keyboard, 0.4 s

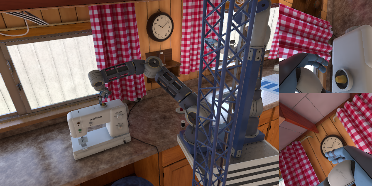R 432 249 1254, -99 -9 -8, -4 -41 91, 81, tips 13 -10 103, 18 89 104, 3 90 105, -11 90 102. L -272 500 1009, -29 95 8, -27 0 -96, 60, tips 13 -1 104, 21 -78 104, 6 -69 105, -8 -34 56. Camera 833, -3 42 90, 100 8 0

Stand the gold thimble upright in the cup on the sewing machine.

L> d43 r53 s11 x15 thumb 0 -4 1 index -1 8 0 middle 0 0 1
